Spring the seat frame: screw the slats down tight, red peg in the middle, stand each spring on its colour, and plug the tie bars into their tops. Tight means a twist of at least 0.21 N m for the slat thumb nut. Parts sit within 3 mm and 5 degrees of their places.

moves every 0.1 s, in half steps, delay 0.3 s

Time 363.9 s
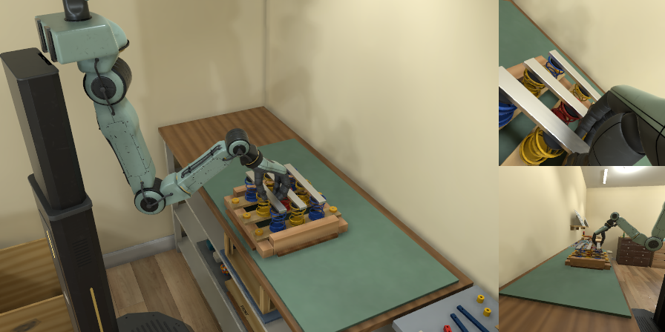C532 R519738590503600491587501548022t520535649i527576650m505575650r483573645e420727573

hold
hold
hold
hold
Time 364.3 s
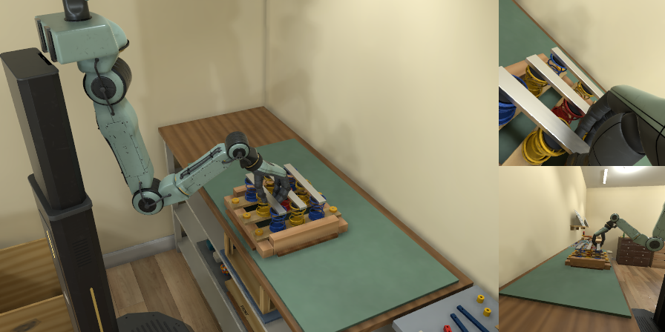C532 R519740590504600491587501548022t520535649i527576650m505575650r483573645e419727573

hold
hold
hold
R500500500t499521493i500487496m501494498r501498499
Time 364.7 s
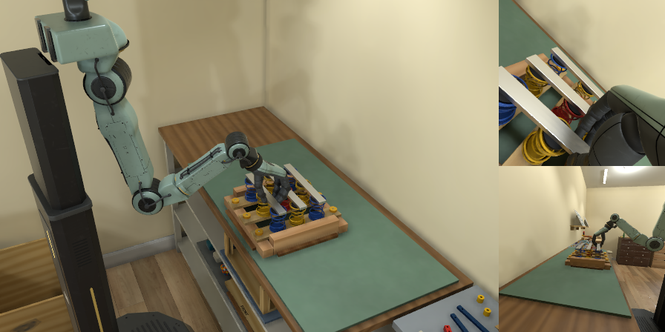C532 R519740590504600491587501548022t520535649i527576650m505575650r483573645e419727573

Rt499506498i500496499m500498499r500499500
Rt500499500i500501500m500501500r500501500
hold
Ri500501500m500501500r500501500
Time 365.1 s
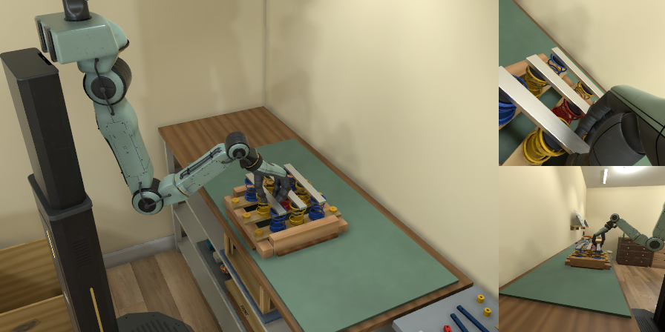C532 R519740590504600491587501548023t520534649i527576650m505576650r484573645e419727573

Rt500500499i500501500m500501500r500501500
Rt500498500i500503500m500504500r500504500
Rt500494500i500507500m500507500r500510500
Rt500491500i500509500m500509500r500512500
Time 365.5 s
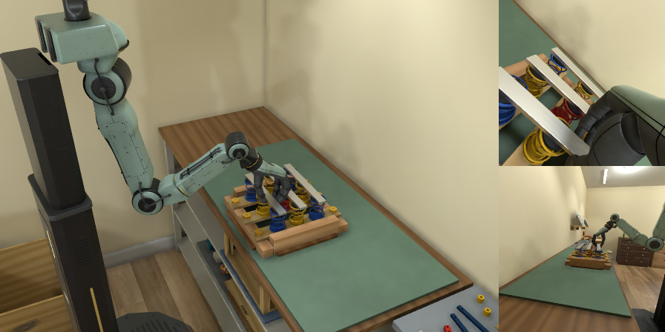C532 R519740590504600491587501548026t520532649i527578650m505577650r483575645e419727573

Ri500508500m500508500r500511500
Rt500496500
Rt500499500
R500492497m501501500
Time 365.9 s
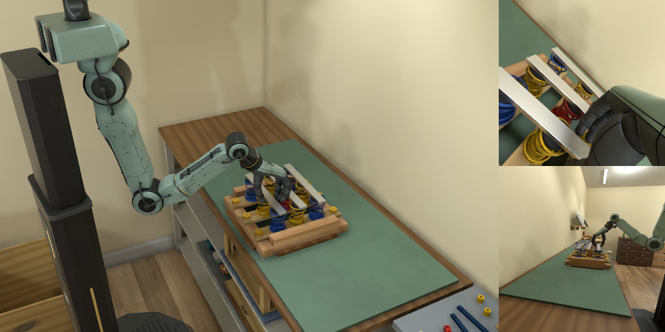C532 R519740590503600491587501548044t520524649i527587650m505586650r483587645e419727573

R501478494t500499500i500502500m501502500r500502500
R507466479503500500500
R516464455
R525472430504500502500
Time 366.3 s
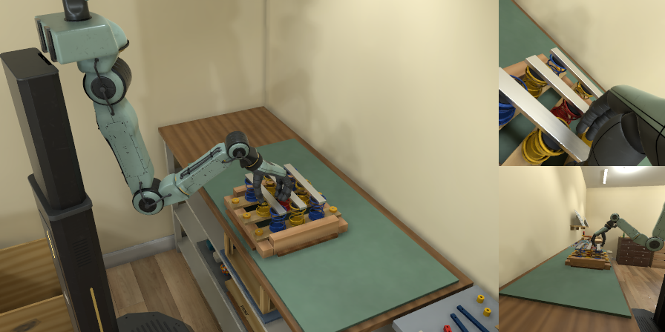C532 R519738589503600491587501548047t520523649i527589650m505589650r483590645e421727573

R531482413505500504500
R533488406505500504500
R534490403505500504500
R530496408504500502500
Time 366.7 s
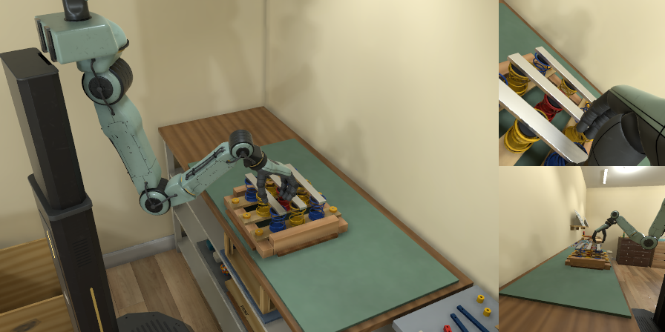C532 R523732576502600495587501549049t520522649i527591650m506590650r483591645e429725568

R526502419504500502500
R519512443
R511522469500502500500
R505520486500502500500
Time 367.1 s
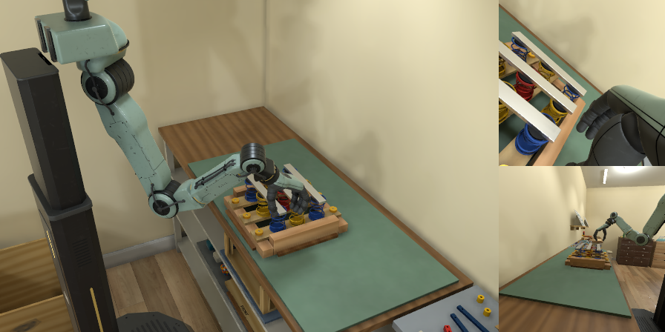C532 R530731556500600499587500549049t520522649i527591650m506590650r483591645e438721560

hold
R500502500
hold
hold
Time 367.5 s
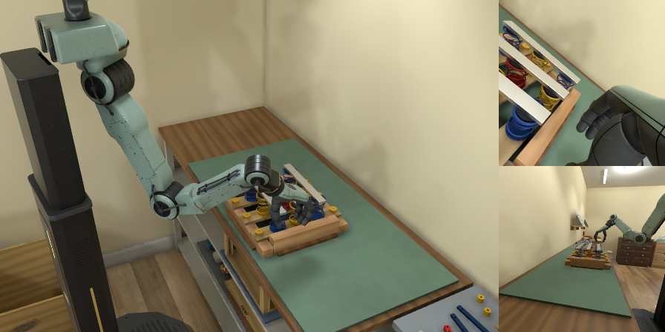C532 R532734551500600500588500548049t520522649i527591650m506590650r483591645e439721558

hold
hold
hold
hold
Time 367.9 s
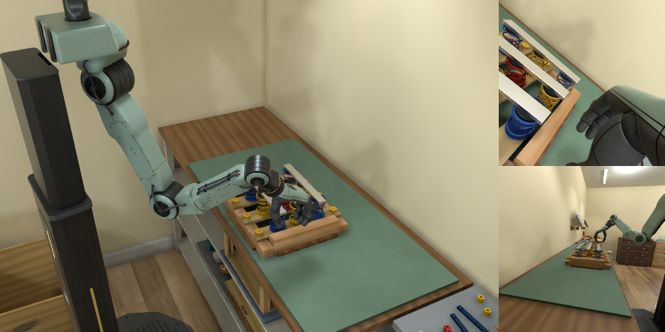C532 R532735551500600500588500548049t520522649i527591650m506590650r483591645e438721558

hold
hold
hold
hold
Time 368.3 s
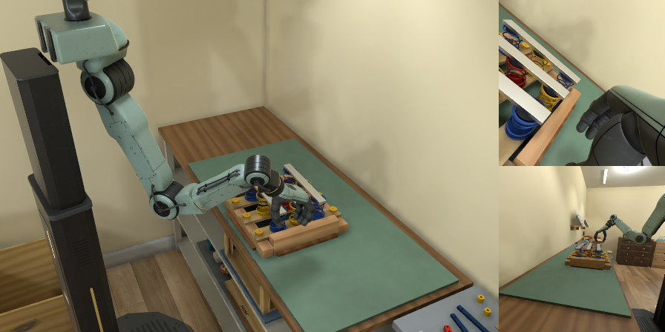C532 R532735551500600500588500548049t520522649i527591650m506590650r483591645e438721558

hold
hold
hold
hold
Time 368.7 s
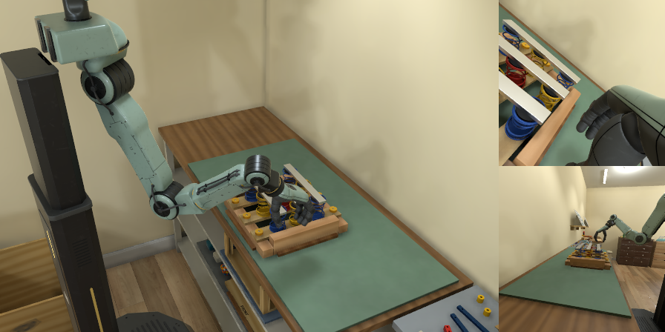C532 R532735551500600500588500548049t520522649i527591650m506590650r483591645e438721558

done
